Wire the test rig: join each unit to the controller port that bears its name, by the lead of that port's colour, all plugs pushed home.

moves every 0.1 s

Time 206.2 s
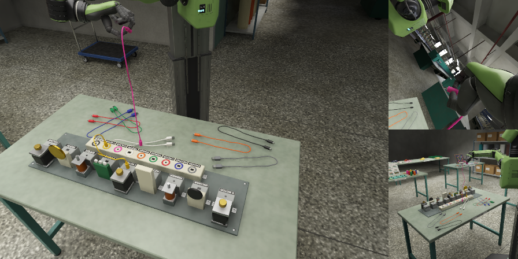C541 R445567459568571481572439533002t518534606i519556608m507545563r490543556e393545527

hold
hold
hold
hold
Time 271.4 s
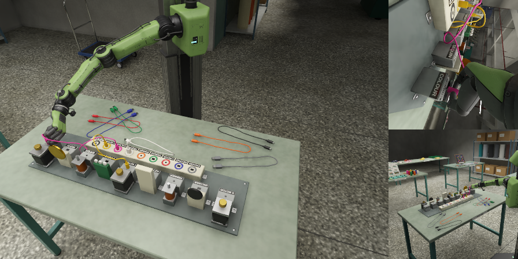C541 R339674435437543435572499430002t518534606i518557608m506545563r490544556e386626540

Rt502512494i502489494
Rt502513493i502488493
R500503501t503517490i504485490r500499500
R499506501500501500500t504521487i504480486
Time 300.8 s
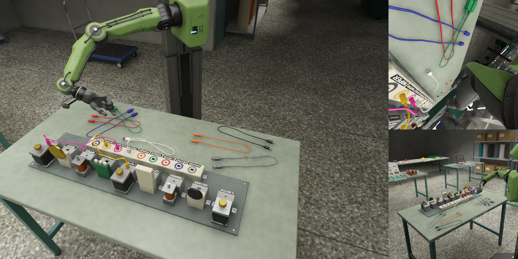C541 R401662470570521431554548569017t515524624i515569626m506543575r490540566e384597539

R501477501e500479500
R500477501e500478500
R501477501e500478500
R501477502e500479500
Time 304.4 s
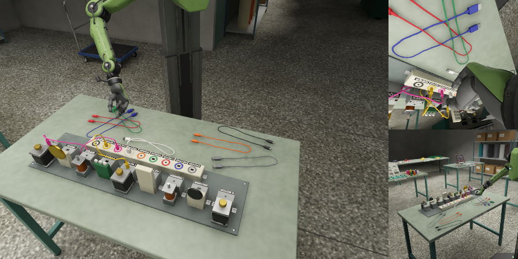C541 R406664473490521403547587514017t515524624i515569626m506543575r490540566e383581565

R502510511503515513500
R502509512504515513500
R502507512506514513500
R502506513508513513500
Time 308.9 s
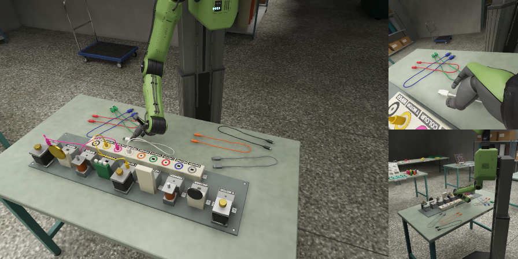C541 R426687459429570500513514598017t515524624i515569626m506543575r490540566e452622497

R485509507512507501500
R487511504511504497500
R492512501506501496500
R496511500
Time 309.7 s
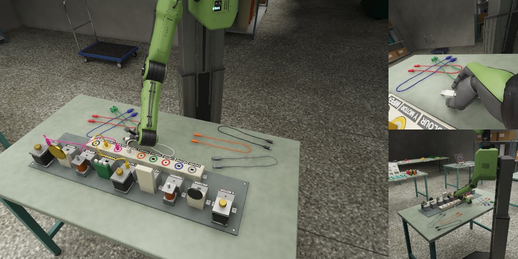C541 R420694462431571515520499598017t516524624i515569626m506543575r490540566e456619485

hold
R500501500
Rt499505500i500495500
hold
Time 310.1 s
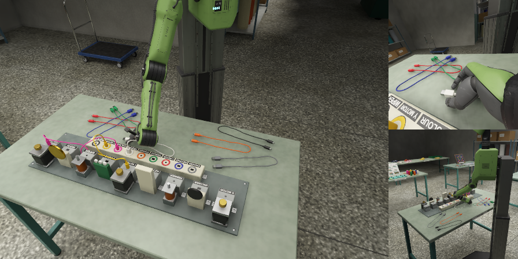C541 R420694462431571515520499598014t516526624i516567626m506543575r490540566e456619485

Ri500495500
Rt499505500i500494500
Ri500494500
Rt498504500i500494500
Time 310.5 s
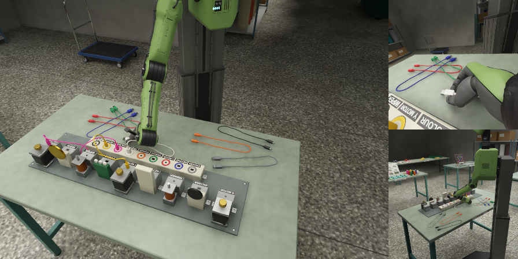C541 R420694462431571515520499598006t517531625i516561626m506543575r490540566e456619485

Rt498505500i500494500
Rt499503499i501495499
Rt500511497i502489496m500500498r500500498
Rt500518493i503482492m500500497r500500497
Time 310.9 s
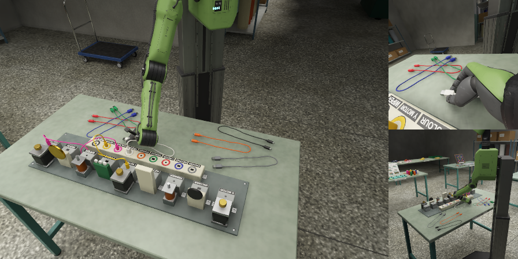C541 R420694462431571515520499598004t517532625i516558626m506543574r490540565e456619485

Rt501521492i503481491
Rt500522492i503480492m500500497r500500497
Rt501521493m500500497r500500497
Rt500514496i503486496m500500497
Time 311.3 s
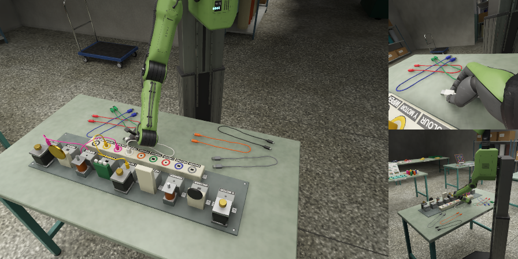C541 R420694462431571515520499598003t517533624i516558625m506544570r490540561e456619485

Rt500517495i503484494m500500497r500500497
R499496500500499501500t500520493i503481492m500500497
R499488500499498502500t500518494i502483493m500500497r500501497
R498482500497497503500t500512496i502489496m500500497
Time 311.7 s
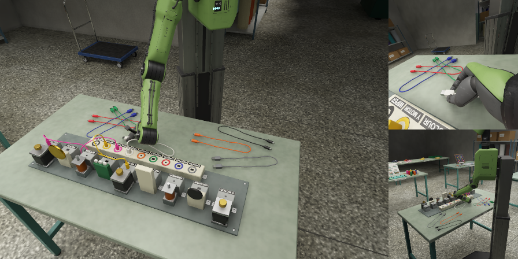C541 R420691461430570513518501598003t516533624i516558626m506544567r490541558e455620487

R497482501493495504500t501510497i502491497m500500497r500501498
R496482503489493505500m500500497r500501499
R494480505486492505500t501512497i502488496m500501498r500501499
R487475505483493507500t501514496i502486495m500501498r500501499
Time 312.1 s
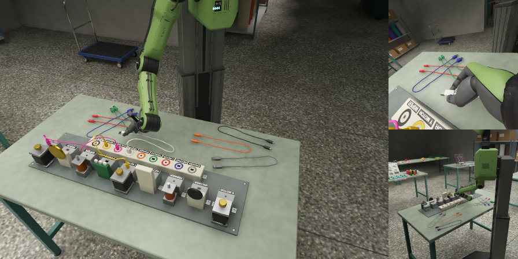C541 R417682462425565493507519598004t516532624i516558626m506544564r490542556e446620502

R478468505480494511500t501516495i502484494r500501499
R471464504477493512500t502518494i503482493
R467464502476491512500t502520493i503481492
R465468498476488509500t502521493i504480492
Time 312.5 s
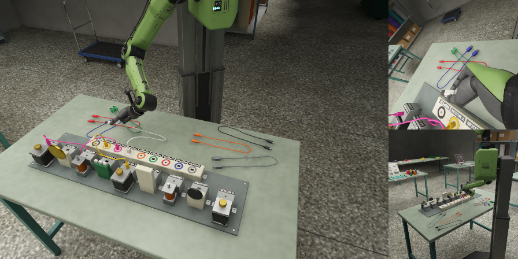C541 R404666462418544464490551585004t516533624i516558626m506545563r490543556e429611517

R463474494477485506500
R465481490480483503500
R468489487484483499500t502517494i499482493
R473496485487484496500t501511497i497487496
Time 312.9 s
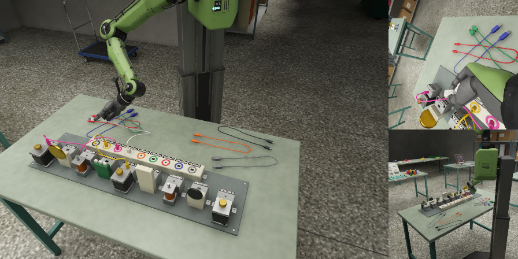C541 R391659457427529438472570565003t514534624i519558626m506545563r490543556e410589521

R475500484489485493500t501510497i498488496
R478503484491487491500t502512496i503485495
R480505484492490489500t502515495i503483494
R482505484493492487500t502517495i503482493
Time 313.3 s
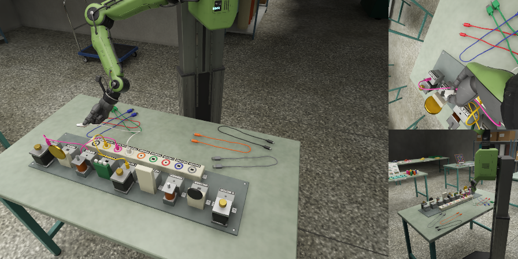C541 R381660448446527420472584547004t515533624i516559626m506545562r490543556e401572515

R483506484493495485500t502519494i503480492
R485506484494497483500t503521493i504478491
R486505485495499482500
R488505486496500481500
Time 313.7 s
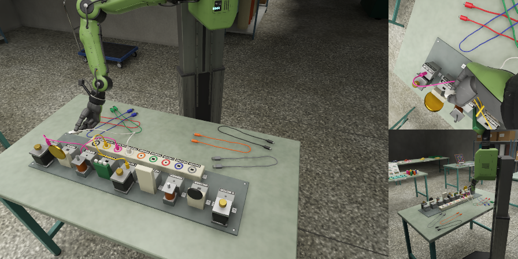C541 R375663441456532416493592538003t515533624i516558626m506545562r490543556e399562505

R490504487496501480500t502516495i503484494
R491502488496503480500t501510497i502488496
R492500490497504479500
R493498491498504479500t502512497i502487496
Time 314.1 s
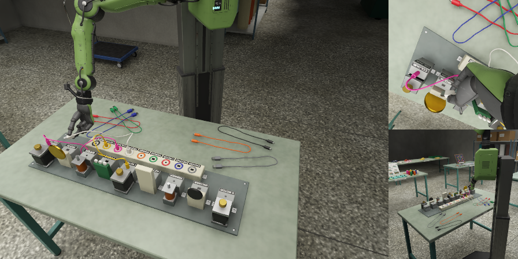C541 R371664437463538415520592533004t514533625i516558626m506545562r490543556e399559502

R494495491499505478500t502514496i502485495
R494491491499508477500t502516495i503483494
R494487491498511476500t501514496i502485495
R495485492498512475500t502516495i503483494
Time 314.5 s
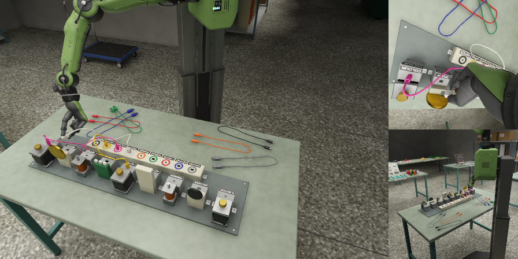C541 R368660433467548419553580526004t514533625i516558626m506545562r490543556e399558499

R495483493498513475500t502518494i503481493
R496480494499515475500t502516495i503483494
R496478495499515475500t502514496i502485495
R497476495499515475500t501511497i500488496
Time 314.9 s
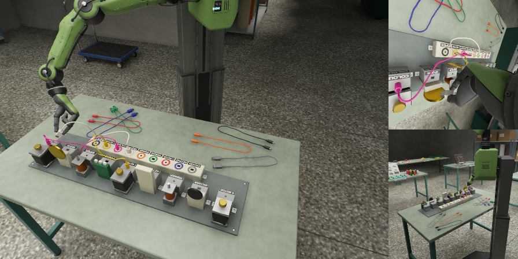C541 R366651430471560425586551508004t514533625i517558626m506545562r490543556e400560498

R497475496499516476500t502513496i501486495
R496474496499516476500t502516495i502484494
R497474497500515476500t502514496i502486495
R498477498500513477500t502516495i502484494
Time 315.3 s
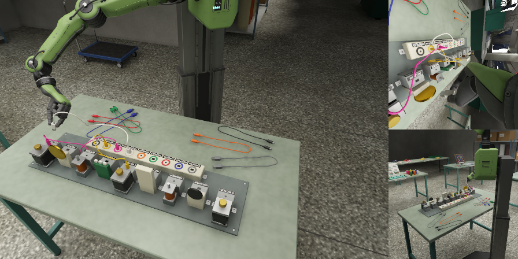C541 R365640429478569431598517486004t514533625i516558626m506545562r490543556e401563498

R499481499500510481500t502518494i502482493
R500487501500507487500t502520493i503480492
R501493501t502518494i503482493
R501498501500501499500t502511497i502488496
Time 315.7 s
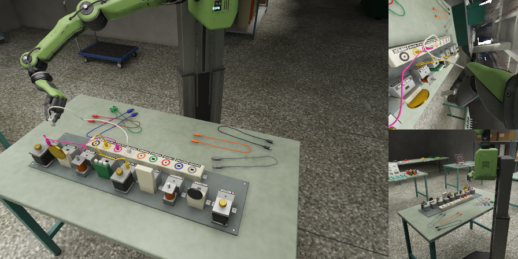C541 R365636429483572433597501477004t514533625i516558626m506545562r490543556e401565498

R501500500
hold
R500502500e500503499
R500506500e500508499
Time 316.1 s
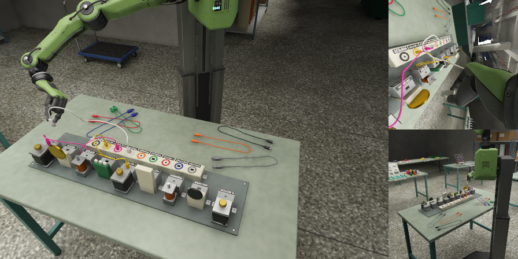C541 R365637429483572433597501477004t514532625i516558626m506545562r490543556e401565498

R500513500e500514499
R500520500e500519500
R500526500e500523501
R500527499e500524501
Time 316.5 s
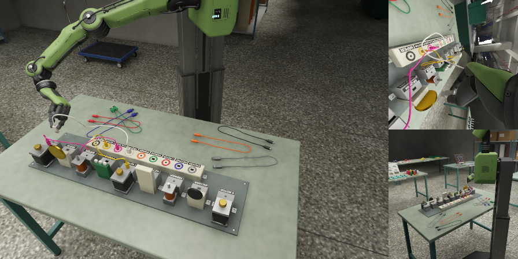C541 R365646429483572433597502477004t514532625i516558626m506545562r490543556e401573498

R500524499e500523501
R499522499e500522500
R499521500e500522500
R499522500e500522500
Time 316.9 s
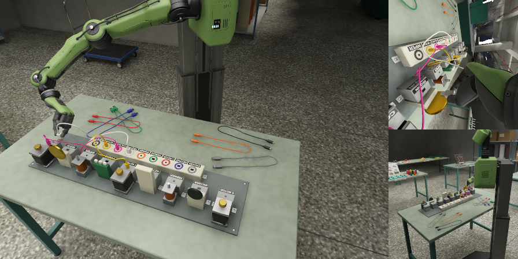C541 R365656429483572433597502477004t514532625i516558626m506545562r490543556e401583498

R499522499e500522500
R500521499e500521500
R500516500e500520498
R500509500e500512499
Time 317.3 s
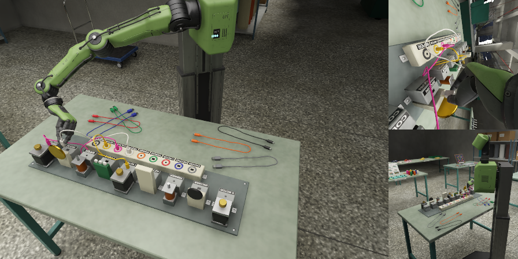C541 R365664429483572433597501477004t514532625i516558626m506545562r490543556e401593498

Re500504499
hold
R501500501
hold
hold
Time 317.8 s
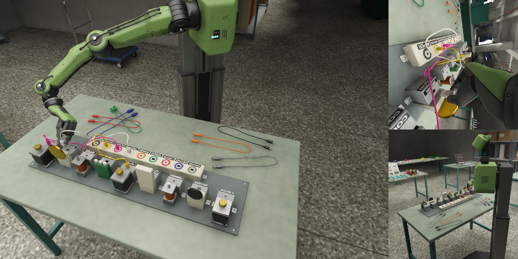C541 R365664429483572433597501477004t514532625i516558626m506545562r490543556e401593498

R500502502499503497500
R499503504498505494500
R499503505498506493500
R499504504498506493500
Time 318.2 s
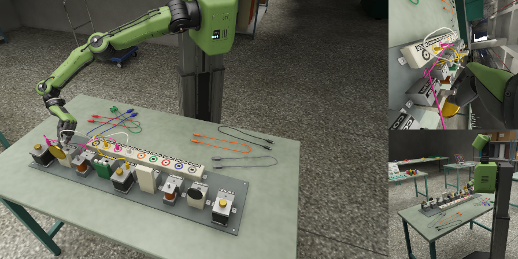C541 R365665430484572433596494471004t514532625i516558626m506545562r490543556e402597499

R500507502499505496500
R501509500500503499500
R501507500500502500500
R500504500
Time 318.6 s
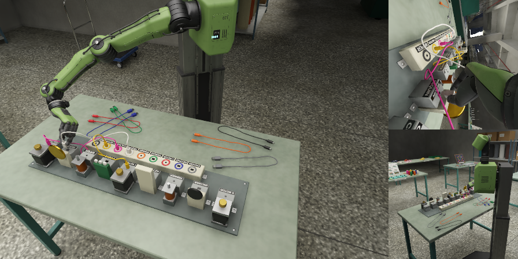C541 R365669431483572433594490466004t514532625i516558626m506545562r490543556e402599500

hold
hold
hold
R501502500499500500500t502515496i503485495
R501504500498501500500t502516495i503484494
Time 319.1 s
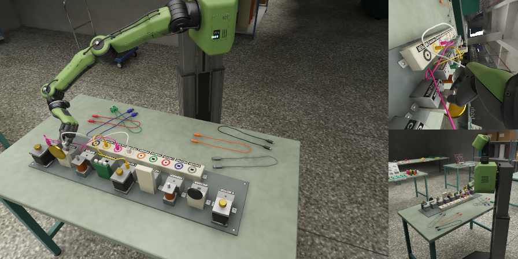C541 R365669431482572432593491466004t514532625i516558626m506545562r490543556e403600500

R500505500
R500505500500501500500
R500505501500502500500
R500506501500503501500t502517495i502483494
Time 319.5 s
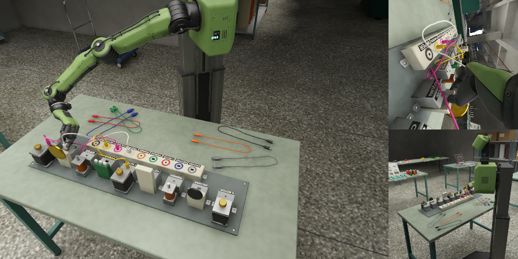C541 R365671431481571432593490464004t514533625i516558626m506545562r490543556e403602501

R499508502t503520494i503480492
R498507503500502501500t504522492i504477490
Rt504525491i505474489
R499504501t505527489i505471487
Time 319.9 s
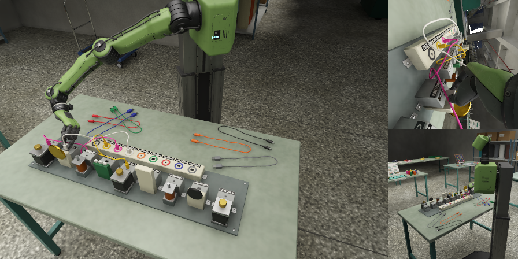C541 R364673431479570432592491462003t513534624i516559626m506545562r490543556e403603501

Rt505529488i506469485
Ri506468485
hold
hold
R499502499t505522491i504475489m500500502r500500502
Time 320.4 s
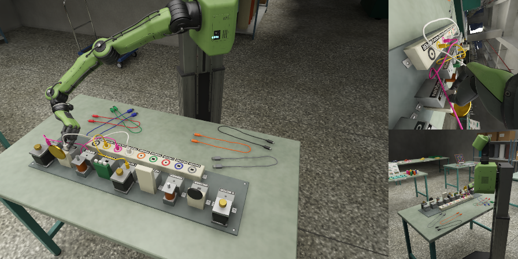C541 R364673431479570432592491462002t512535624i516559627m506545562r490543556e403603501

R498500497t503507497i501492496m500500504r500498506
R498499497t503495500i499504499m500497508r500497507
R498500497t501492501i498506499m500499506r500499506
R499498498500500501500t501492500i498507499r500499507
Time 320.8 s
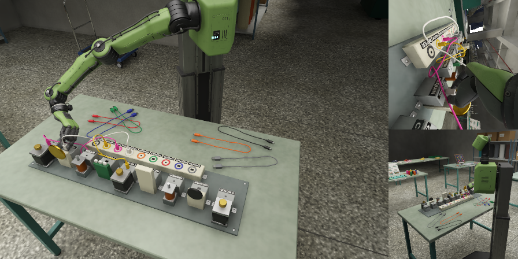C541 R363673430478570432592491461008t515530624i516564626m506543570r490541563e403603501

R500496499500499501500t501495500i499505499m500500502r500500505
R500493500501498501500t500499500i499502500m500500502
R500490500501496501500i500499500m500500502
R501489500501496501500m500500502
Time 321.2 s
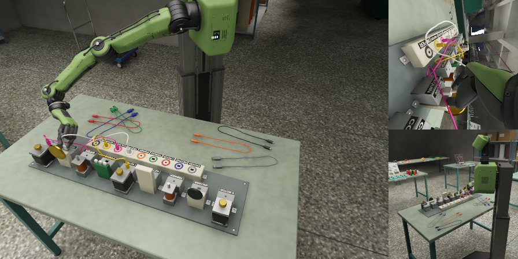C541 R363669430480571432593493465013t515527624i515567625m506543572r490540567e403601500

R501490500501496501500m500500502
Ri500499500m500500502
hold
R500500501r500500499
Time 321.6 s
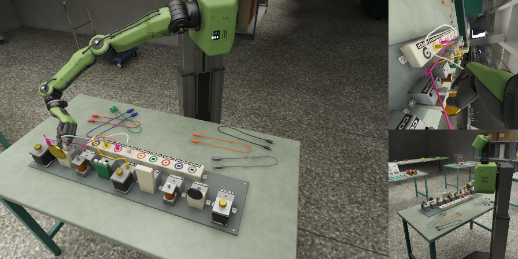C541 R364667430482571432594494468012t515528624i515566625m507543574r490540567e402599499

hold
hold
hold
R502500500500499500500t500505500i501493500
R504500499i501491500
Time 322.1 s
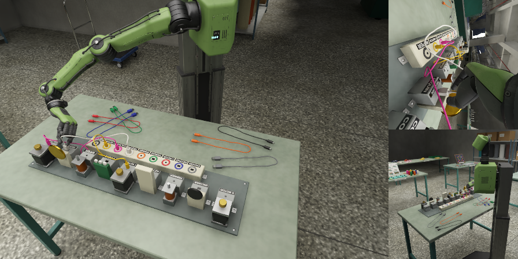C541 R364668430482571432595494468008t515530625i515563625m507543574r490540566e402599499

Rt500505500i500495500
Rt500505500i500496500
R500500500t500505500
R500501501t500502499
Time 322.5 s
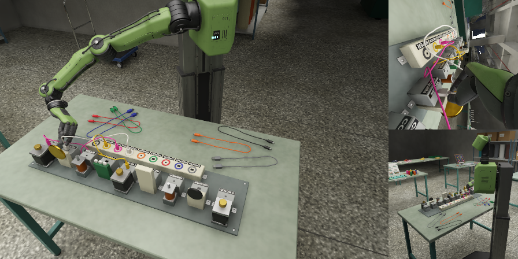C541 R364668430482571432595494469000t515536625i516558626m507543574r490540566e402599499

Rt500507498i501492498m500500499r500500498
R500501501t500503499i500497499m500501500r500500499
R499503502500501500500t501508498i502492497m500500498r500500498
R499506502500502500500t501514495i502487494m500500497r500500497
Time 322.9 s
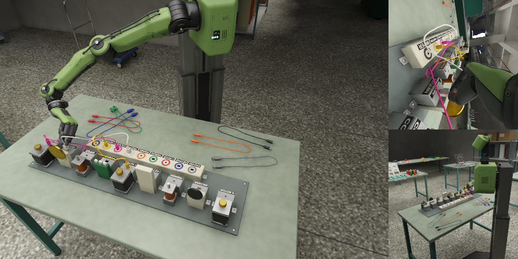C541 R364669430481571432594494468000t514538624i516555625m507544573r490540565e402599500

R499507502500502500500t502515495i503485494
R499507502500502500500m500500497r500500497
R499509501500502500500t504514495m500500497r500500497
R498511501500502500500m500500497
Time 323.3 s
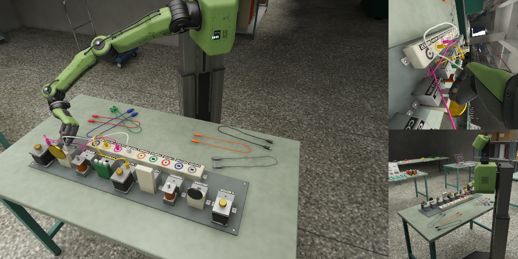C541 R364670431480570432594494465000t513540623i517555625m507544569r490540561e403600500

R498510501500502500500m500500497r500500497
R499511502501503500500
Rm500500497r500501497
hold
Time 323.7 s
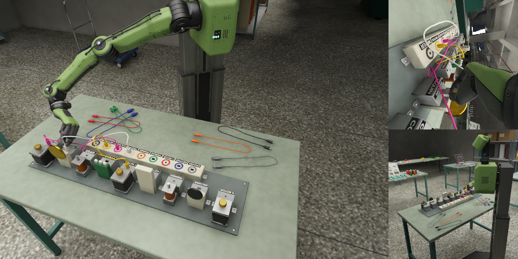C541 R364670431478570432593494464000t512540623i517556625m507544566r490541558e403601500

hold
R498507499501501500500t504511496i502487495
R498503496500500500500t503500499i500497498m500500502r500499504
R499502498500499500500t503489501i499509500m500500505r500499508
R499501502500498500500t502485502i498513501m500499506
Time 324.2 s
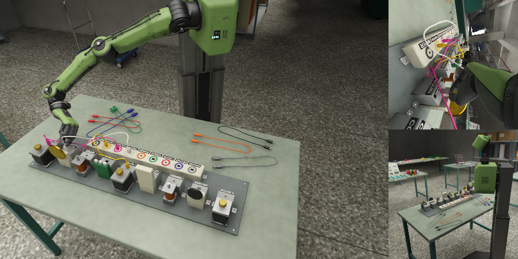C541 R364670430479570432593493465000t514538623i516557624m507544567r490540560e403601500

R501498508500496500500t502484502i499515501m500498505r500500507
R504495512500494500500t500491501i499511501m500499504
R505491515500492499500t500497500i500503500r500500502
R505491515500492499500i500499500
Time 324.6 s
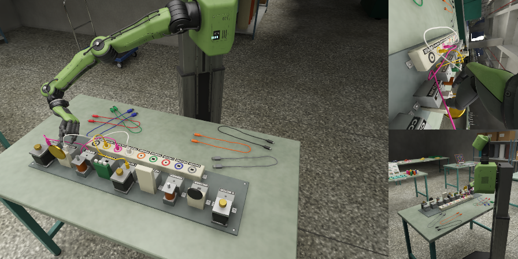C541 R365668435486570430596492473018t515524625i515572626m507542573r490540567e402600501

R503495509t500501500m499501501r500500499
R501498503i500498500
R501499501500500500500
Rm500501501
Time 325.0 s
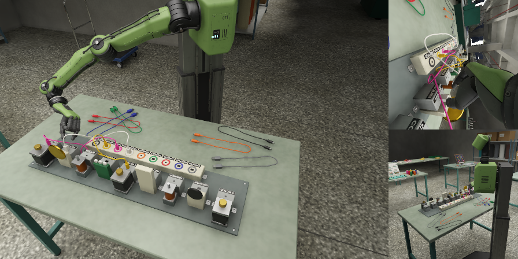C541 R365667437489570430597492477017t515524625i515570626m506543573r490540566e402599501

hold
hold
R500493506500497498500
R501485514500495495500
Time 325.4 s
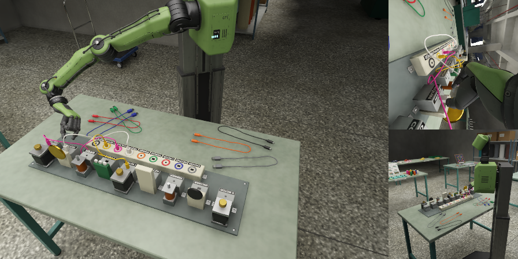C541 R366666438491570429597490478017t515524625i515569626m506543574r490540566e402599501

R501481517500494494500
R502482516500494495500
R501489510500496497500
hold
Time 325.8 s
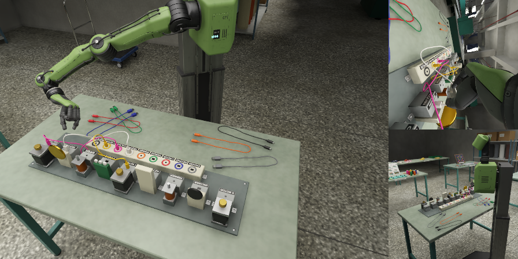C541 R366659445501571429598484485017t515524625i515569626m506543574r490540566e402598501

R501499500
hold
R500500500
Rt500496501i500505501
Rt500485502i499517502
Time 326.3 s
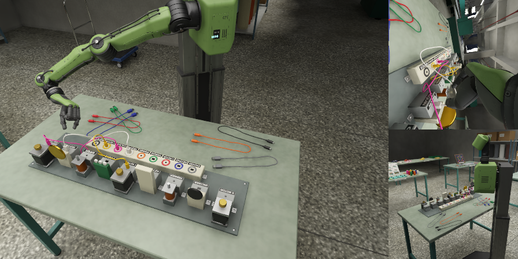C541 R367659445501571429598484486020t515523625i515572626m506543574r490540566e402598501

Rt500473501i500529500
Rt500469498i500530497
Rt500477496
hold
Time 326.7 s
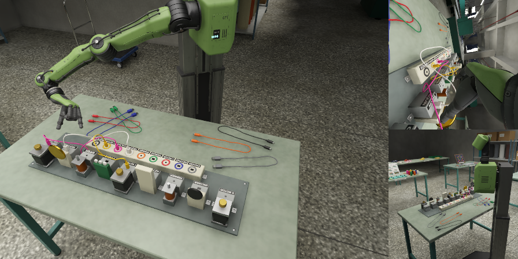C541 R367659445501571429598484486068t515491624i515604624m506544574r490540566e402598501

hold
hold
hold
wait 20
R500497500
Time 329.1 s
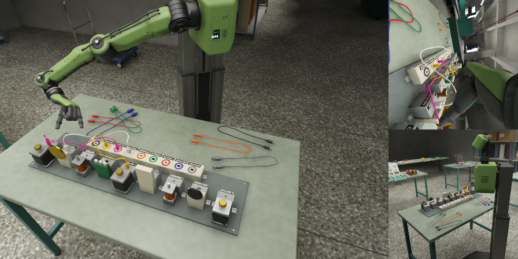C541 R367659445501571429598484486071t515488623i515605624m506544574r490540566e402598501

R500492500e500495499
R501486500e500487500
R501481500e500481500
R501476501e500479500
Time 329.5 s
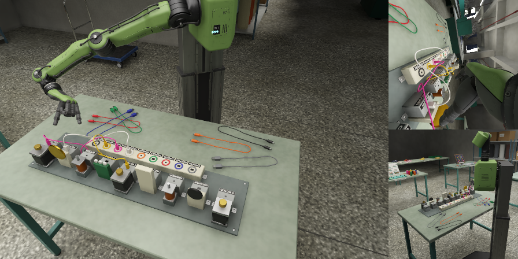C541 R366652445502570429598484486071t515488623i515605624m506544574r490540566e402593500

R501472501e500477498
R501473500e500477499
R501476500e500478499
R502478500e500479500
